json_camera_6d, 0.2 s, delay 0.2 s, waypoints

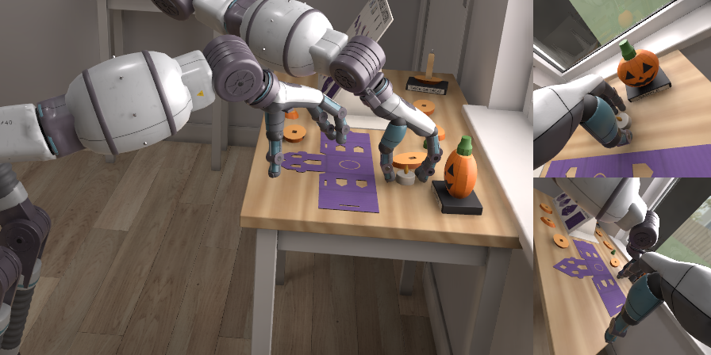R 70 -50 1332, 21 82 53, 78 -47 42, 119, tips 21 -14 152, 30 130 154, 6 130 154. L 282 -11 1478, -3 90 43, -98 5 -18, 47, tips 21 -24 153, 30 -91 155, 6 -92 154. Base. Camera 635, 5 -90 -43
{"right": {"position": [0.070, -0.050, 1.332], "rotation": [-0.588, -0.324, 0.741, 0.781, -0.466, 0.416], "gripper": 0.119, "thumb": [0.021, -0.014, 0.152], "index": [0.030, 0.130, 0.154], "middle": [0.006, 0.130, 0.154]}, "left": {"position": [0.282, -0.011, 1.478], "rotation": [0.185, 0.425, -0.886, -0.982, 0.055, -0.178], "gripper": 0.047, "thumb": [0.021, -0.024, 0.153], "index": [0.030, -0.091, 0.155], "middle": [0.006, -0.092, 0.154]}, "base": [0.000, 0.000, 0.000]}

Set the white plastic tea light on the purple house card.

{"right": {"position": [0.070, -0.050, 1.332], "rotation": [-0.588, -0.324, 0.741, 0.781, -0.466, 0.416], "gripper": 0.119, "thumb": [0.021, -0.014, 0.152], "index": [0.030, 0.130, 0.154], "middle": [0.006, 0.130, 0.155]}, "left": {"position": [0.282, -0.011, 1.478], "rotation": [0.176, 0.426, -0.888, -0.984, 0.052, -0.170], "gripper": 0.028, "thumb": [0.022, -0.032, 0.153], "index": [0.030, -0.081, 0.155], "middle": [0.006, -0.081, 0.154]}, "base": [0.000, 0.000, 0.000]}
